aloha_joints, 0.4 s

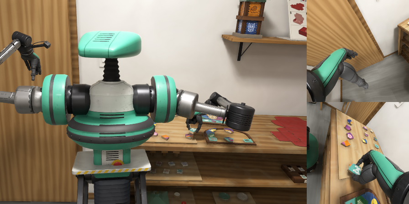R joints 108 122 -108 117 115 -62 -63, 311 -441 70, 2 1 -100, 66 75 2, 18, tips 15 22 124, 15 66 125, 7 43 67, -9 40 60, -21 40 54. L joints 89 88 -46 116 87 -88 27, 446 373 329, 1 0 -100, -100 0 -1, 96, tips 15 12 123, 21 -106 124, 4 -106 125, -13 -107 122, -28 -104 102. Torso joints 218. Base. Camera -942 15 681, 93 -17 -33, -16 -99 5
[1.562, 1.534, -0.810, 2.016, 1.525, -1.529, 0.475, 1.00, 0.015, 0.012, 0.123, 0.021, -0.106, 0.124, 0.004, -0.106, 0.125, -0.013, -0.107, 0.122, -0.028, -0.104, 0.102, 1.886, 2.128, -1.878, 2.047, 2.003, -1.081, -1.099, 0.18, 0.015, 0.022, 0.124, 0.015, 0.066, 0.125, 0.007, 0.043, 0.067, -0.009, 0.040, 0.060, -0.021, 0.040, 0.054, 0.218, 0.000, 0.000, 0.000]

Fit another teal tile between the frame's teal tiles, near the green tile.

[1.569, 1.531, -0.804, 2.015, 1.527, -1.539, 0.475, 1.00, 0.015, 0.012, 0.123, 0.021, -0.106, 0.124, 0.004, -0.106, 0.125, -0.013, -0.107, 0.122, -0.028, -0.104, 0.102, 1.818, 2.303, -1.828, 1.950, 1.861, -0.857, -0.716, 0.03, 0.016, 0.032, 0.122, 0.016, 0.059, 0.124, 0.007, 0.043, 0.064, -0.010, 0.040, 0.058, -0.021, 0.041, 0.052, 0.216, 0.000, 0.000, 0.000]
